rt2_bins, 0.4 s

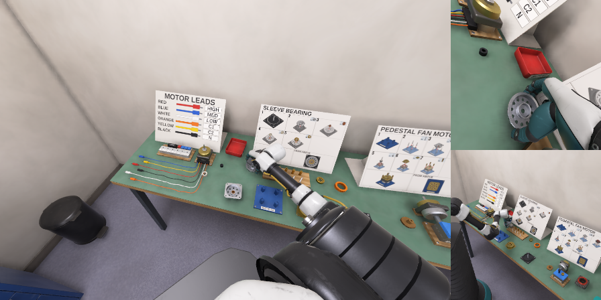R 442 -487 16, 0 0 -100, 98 -20 0, 71, tips 15 3 125, 24 90 126, 6 90 125, -10 41 61, -22 40 55. Base. Head -34 45. Camera 63 -51 708, 58 -39 -72, -56 -83 0

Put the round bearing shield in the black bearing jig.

0 127 134 166 127 129 137 105 128 128 128 128 128 128 128 128 128 128 128 128 128 128 128 128 128 128 128 128
